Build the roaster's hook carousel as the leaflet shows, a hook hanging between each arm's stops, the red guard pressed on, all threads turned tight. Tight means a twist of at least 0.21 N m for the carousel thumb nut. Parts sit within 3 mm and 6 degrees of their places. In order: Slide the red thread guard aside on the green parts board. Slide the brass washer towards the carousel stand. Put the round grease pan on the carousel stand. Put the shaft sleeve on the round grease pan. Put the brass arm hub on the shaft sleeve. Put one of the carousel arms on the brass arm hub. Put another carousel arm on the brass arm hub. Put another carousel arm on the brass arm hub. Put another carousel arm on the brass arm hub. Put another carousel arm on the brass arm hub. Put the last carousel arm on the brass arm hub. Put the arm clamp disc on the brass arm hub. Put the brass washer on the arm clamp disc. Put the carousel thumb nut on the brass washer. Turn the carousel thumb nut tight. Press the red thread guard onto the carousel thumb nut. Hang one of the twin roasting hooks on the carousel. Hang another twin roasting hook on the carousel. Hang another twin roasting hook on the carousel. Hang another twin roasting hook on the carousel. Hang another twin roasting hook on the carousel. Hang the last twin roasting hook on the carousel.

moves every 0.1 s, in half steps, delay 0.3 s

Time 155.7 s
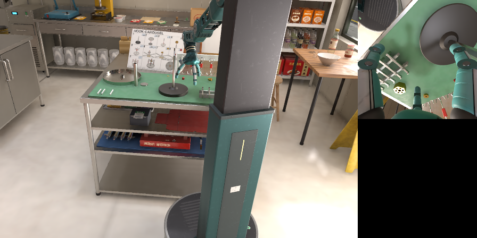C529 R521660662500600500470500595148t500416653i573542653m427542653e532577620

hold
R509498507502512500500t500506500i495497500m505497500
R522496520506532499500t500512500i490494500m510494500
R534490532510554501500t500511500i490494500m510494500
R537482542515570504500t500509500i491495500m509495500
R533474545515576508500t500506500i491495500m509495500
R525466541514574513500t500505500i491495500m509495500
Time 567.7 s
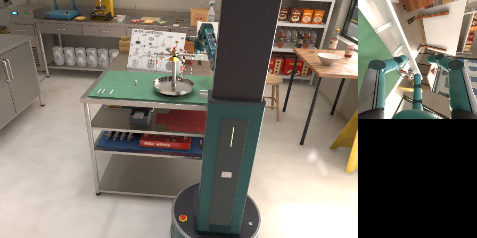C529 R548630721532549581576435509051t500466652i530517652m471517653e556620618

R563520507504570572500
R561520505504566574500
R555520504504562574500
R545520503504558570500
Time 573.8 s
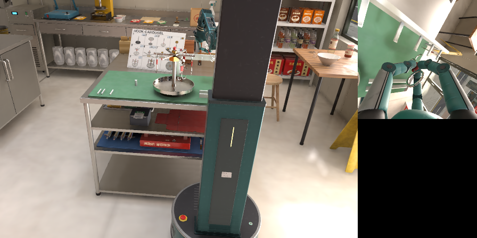C529 R551631719548585523587451499003t500488650i508505650m492505650e552597645

R399496516491402495500i496496497m506493496
R402496509493404495500i496495498m506493496
R407498500495404494500i496495498m506493496
R413500492497402494500i496495497m506492495
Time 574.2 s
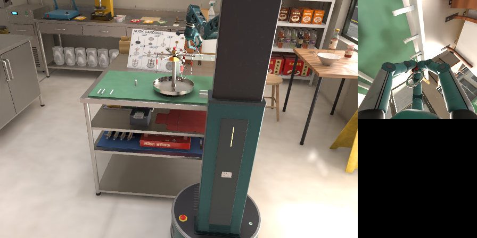C529 R528629724531585543560448561003t500488650i508505649m492504649e542585650

R419500481499402492500i496495497m506492496
R425502474501402490500i496495497m506492495
R428498468503402488500i497495497m506492495
R431494464504404483500i497495497m506492495
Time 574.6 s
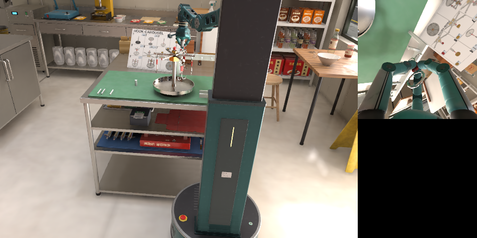C529 R507629725500586551501449586003t500488650i508505650m492505650e534576651

R433490457508406481500i497495497m506492495
R432482453510406481500i497495497m506492495
R433476445514406478500t500508496i497495497m506492495
R436474435517406476500i497495497m506492495
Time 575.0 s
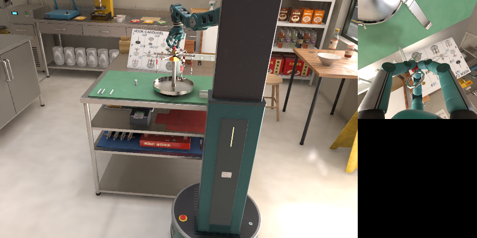C529 R490628718473587541439452562003t500488650i508505649m492504650e527575648

R440476418517408472500i497495498m506492495
R445480404515410470500i497495498m506492495
R451482391513412470500i497495498m506492495
R461486384513416470500i497495497m506492495
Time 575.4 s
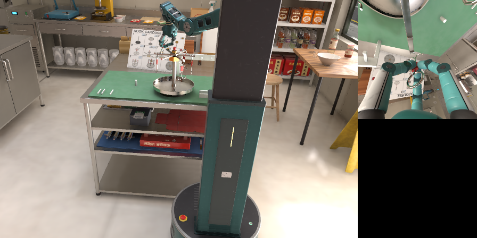C529 R477624708464589529409460509003t500488650i508505649m492504650e520581640

R474496378511422469500i497495497m506492495
R488510377507428469500i497495498m506492495
R505530381500434468500i497495498m506492495
R520548389496438464500i497495498m506492495
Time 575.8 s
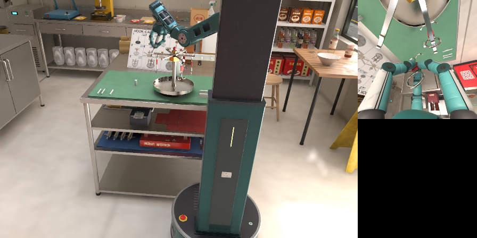C529 R465620683471594514422485439003t500488650i508505649m492504650e513592625

R533560398496440462500i497495498m505492495
R538562407496442462500i497495498m505492495
R536548425500448468500i497495498m506492495
R531532450503456477500i497495498m506492496
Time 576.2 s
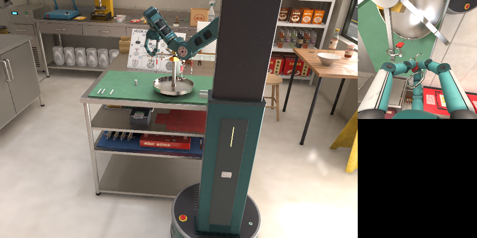C529 R466626657490599506461501408003t500488650i508505650m492504650e513604609

R529518487503474488500i497495498m506492496
R524506517i497495497m506491495
R514500521i497495497m506491495
Ri498495498m506491495
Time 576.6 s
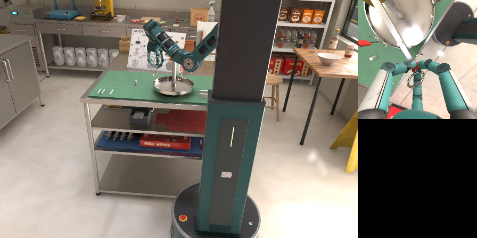C529 R474636640511599507500507400003t500488650i508505650m492505650e520614597

Ri498495498m506491495
Ri498495498m506491495
Ri498495498m506491495
R500500500i498495498m506491495
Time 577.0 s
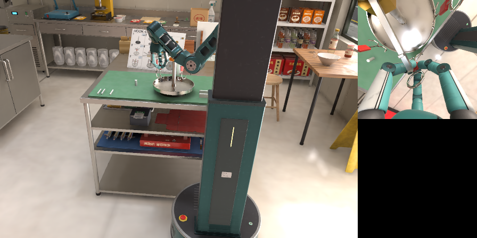C529 R477637643513599507504507400003t500488650i508505650m492505650e522616598

R503500508496500502500i498495498m505491495
R510502517490502503500i498495498m505491495
R517502526490502501500i498495498m505491495
R522500530494502501500i498495498m505491495
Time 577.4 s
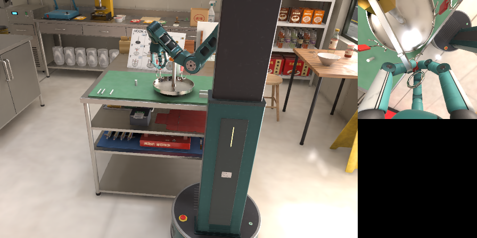C529 R477637643513599507504507400003t500488650i508505650m492505650e522616598

R517502522498508500500i498495498m505491495
R509506511500518500500i498495498m505491495
R504506504502520500500i498495498m505491495
Rt500508496i498495498m505491495
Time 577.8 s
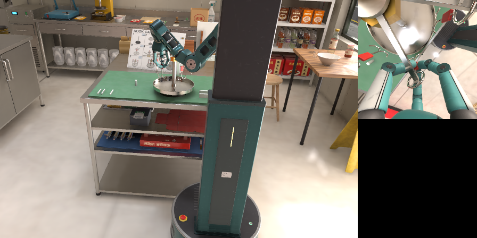C529 R480637647512599501503501400003t500488650i508505650m492505650e523615602

Ri498495498m505491495
Ri498495498m505491495
Ri498495498m505491495
R500500500500502500500i498495498m505491495
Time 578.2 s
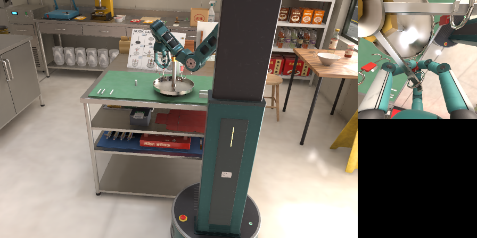C529 R482638649512599501492502400003t500488650i508505650m492505650e523615603

R500502500500504498500i498495498m505491495
R500504500500504498500i498495498m505491495
R500508500i498495498m505491495
R502508500t500509495i498495498m505491495
Ri498495498m505491495
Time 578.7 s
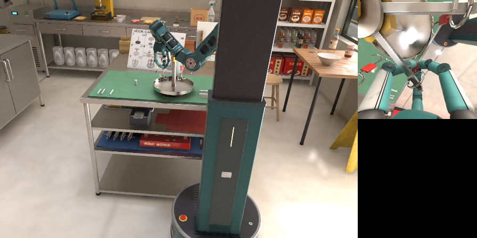C529 R482638649512599500490502400003t500488650i508505650m492505650e523615603

Rt500504498i499498499m503495498
Rt500499500i499500500m500500501
Rt500499500i501500500m499500500
Rt500498500i502501500m499501500
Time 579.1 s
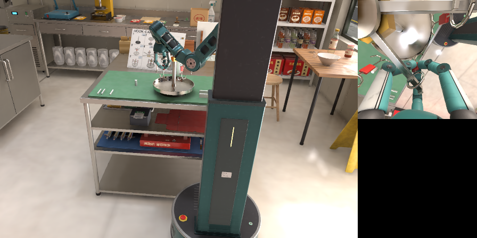C529 R482639649512599500489502401003t500489650i508505650m492505649e523615603

R500502500t500498500i503501500m498501499
Rt500497500i503502500m498501500
Rt500490501i510506501m490506501
Rt500484502i515509502m485509502
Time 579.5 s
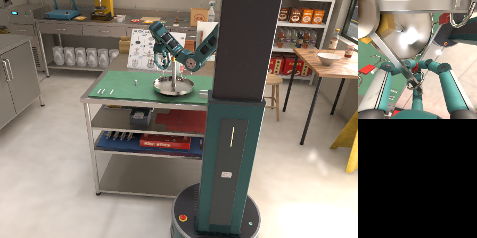C529 R482640649513599500489502401007t500486650i509505650m491505650e523615603

Rt500484502i516509502m484509502
Rm489507502
Ri506503501
hold
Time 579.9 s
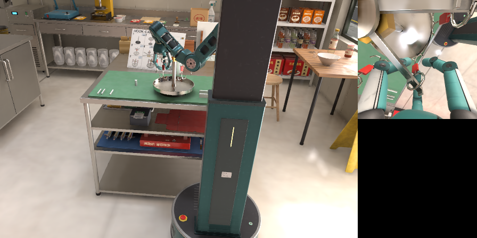C529 R482640649513599500489502401033t500473652i521512651m479512651e523615603

R496494502m498501500
R493484505
R491466505
R494448505502498502500
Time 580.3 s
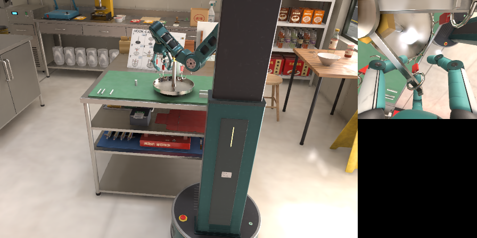C529 R482640649513599500489502401050t500466652i529517652m471517652e523615603

R498434500508496501500
R500426498516490500500
R502434502521498510500
R504454514519514526500
